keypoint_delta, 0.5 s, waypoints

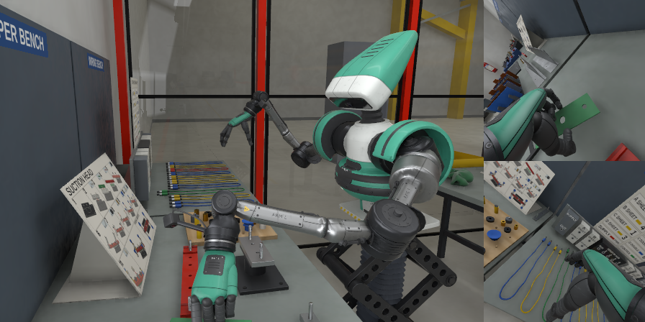R -18 239 1518, 0 100 0, -98 0 -22, 96, tips 15 -12 123, 21 106 124, 4 106 125, -13 107 122, -28 104 102. L -62 425 568, -1 100 0, 12 0 99, 27, tips 16 -19 107, 16 -76 108, 6 -45 64, -10 -43 57, -22 -42 51. Base. Camera 463, 0 20 98, 100 -1 0

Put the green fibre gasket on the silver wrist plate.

R500500500t500500500 L525452576516500478486500523t500492498i501508498m500500500r500500500l500500501 B500500500
